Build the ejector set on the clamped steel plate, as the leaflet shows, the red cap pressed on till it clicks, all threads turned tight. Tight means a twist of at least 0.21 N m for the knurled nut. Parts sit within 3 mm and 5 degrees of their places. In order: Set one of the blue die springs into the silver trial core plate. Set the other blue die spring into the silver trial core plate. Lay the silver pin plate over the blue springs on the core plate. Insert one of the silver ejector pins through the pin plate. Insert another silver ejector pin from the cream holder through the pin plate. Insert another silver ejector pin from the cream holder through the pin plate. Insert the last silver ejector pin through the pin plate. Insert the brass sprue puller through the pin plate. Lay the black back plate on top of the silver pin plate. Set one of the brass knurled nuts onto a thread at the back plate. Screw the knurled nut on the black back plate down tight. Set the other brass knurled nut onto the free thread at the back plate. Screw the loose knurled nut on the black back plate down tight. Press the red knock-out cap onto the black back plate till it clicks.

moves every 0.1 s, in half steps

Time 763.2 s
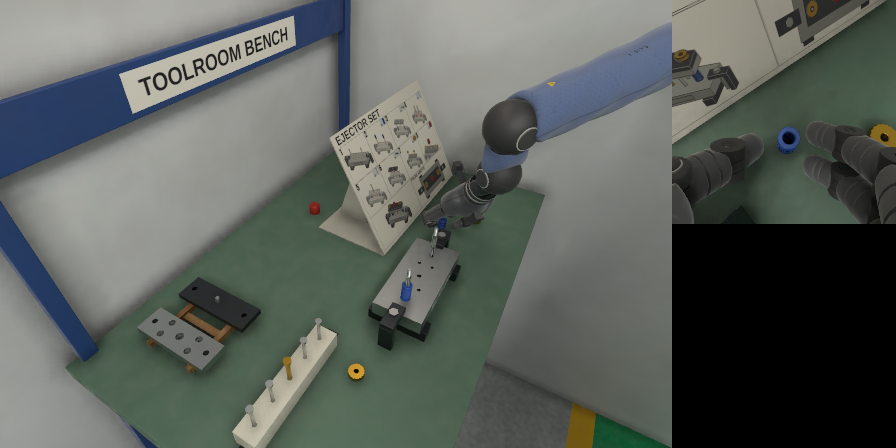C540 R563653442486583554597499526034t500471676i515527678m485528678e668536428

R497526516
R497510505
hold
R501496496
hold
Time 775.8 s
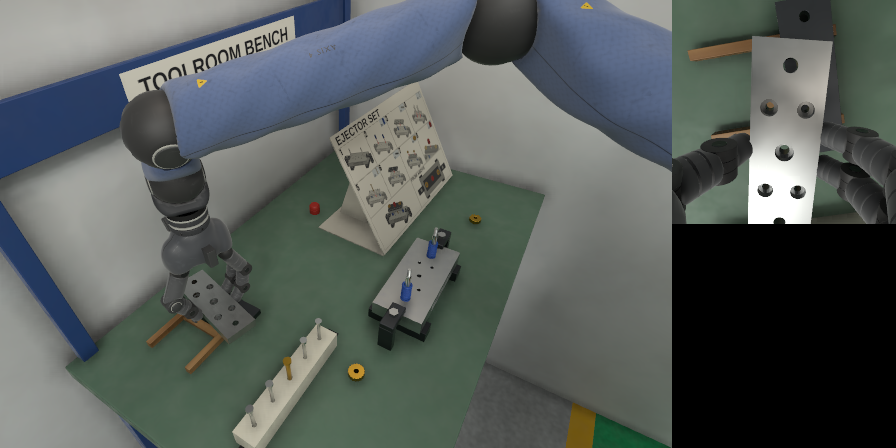C540 R446638368498600501571500570050t500464676i515536678m485536678e553525384

R589464534500540498500e568470552
R587466532500540498500e568486554
R585468533498542498500e566476543
R581468532498542498500e564464533
R579466532500542498500e564474533
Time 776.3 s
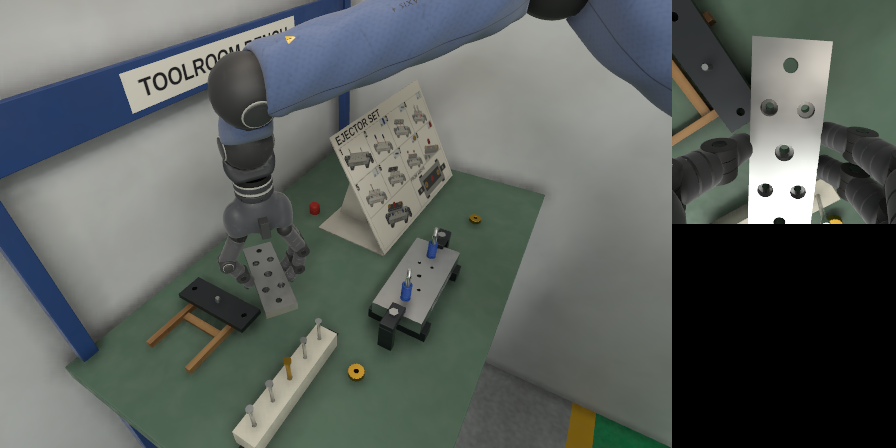C540 R470631378499600501593501538050t500464676i515536678m485536678e575515398

R579466532500542498500e567492539
R581468532498540498500e569492538
R581468532498540498500e571468524
R581466530500540498500e571468520
R581464530500540498500e576486527
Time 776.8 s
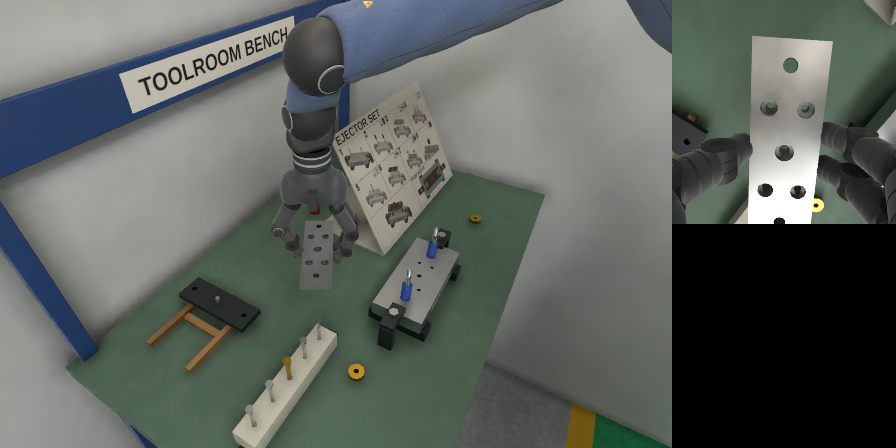C540 R493624388499600501600501499050t500464676i515536678m485536678e597509407

R587466534500542498500e581496530
R588466536500540498500e587500532
R592464537498538498500e590484520
R592470537498536500500e590472510
R591478534500532500500e588486511
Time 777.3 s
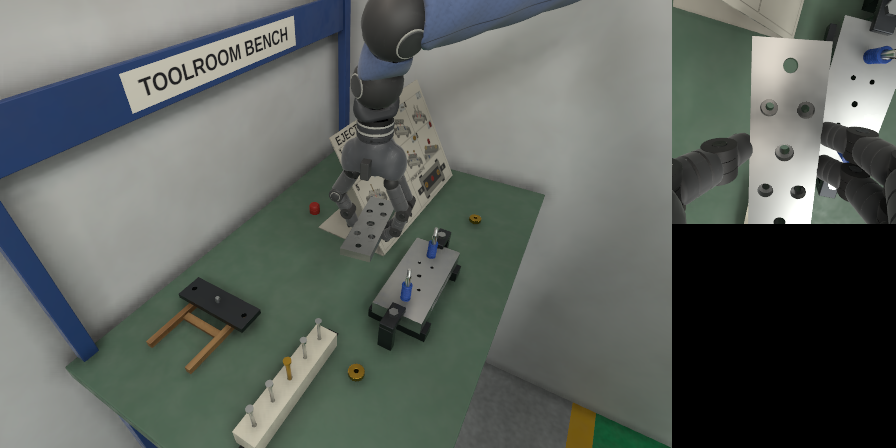C540 R518618398499600500592501461050t500464676i515536678m485536678e623505414

R576494527500524498500e568508515
R547512519500514498500e538520514
R521516509500506498500e512516511
R506506499e499508504
Re498504502
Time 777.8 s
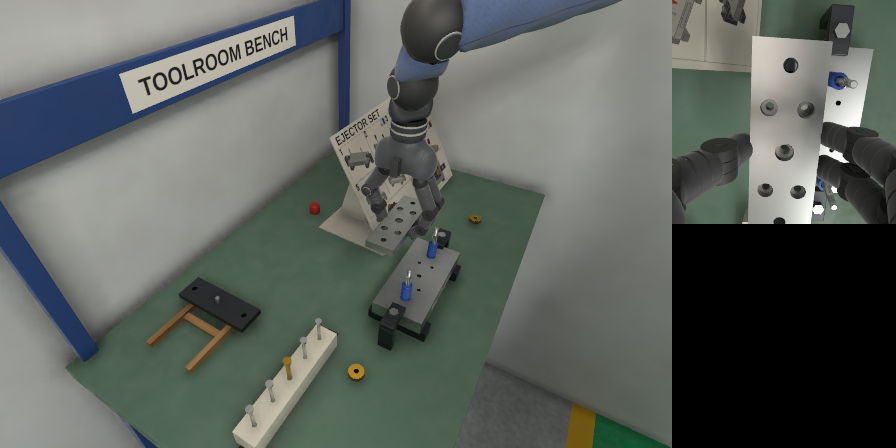C540 R529621404500600500587500450050t500464676i515536678m485536678e634508417

hold
hold
hold
R514490485
R529490470
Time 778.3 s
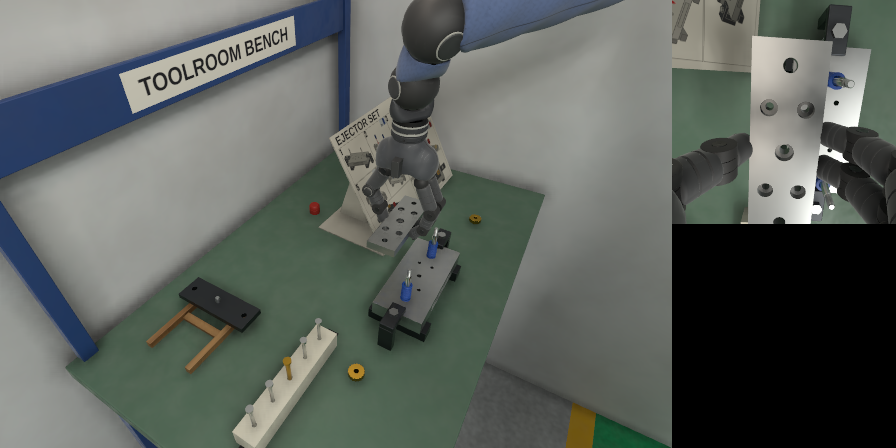C540 R531621402500600500587500450050t500464676i515536678m485536678e635508418

R544492459502500500500e534500503
R549494455e536500504
R537500463e525506506
R521506478500500500500e513510505
R508510490e503512505
